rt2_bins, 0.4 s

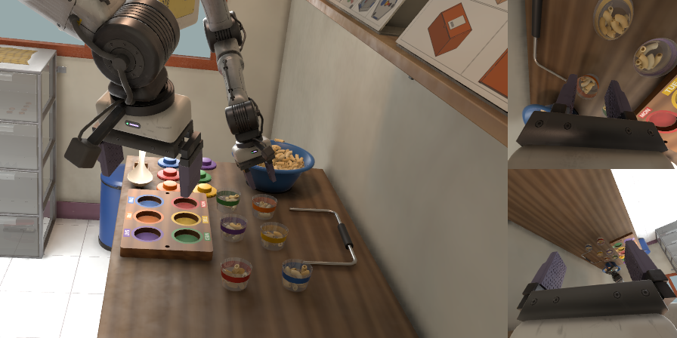R 255 -507 472, 2 31 -95, -100 7 0, 94. L 254 283 139, 41 4 -91, -80 -48 -37, 46. Base. Camera 503 -1142 775, -17 91 -39, 96 24 13

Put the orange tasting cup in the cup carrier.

0 128 128 128 128 128 128 0 130 164 112 122 181 142 21 128 128 128
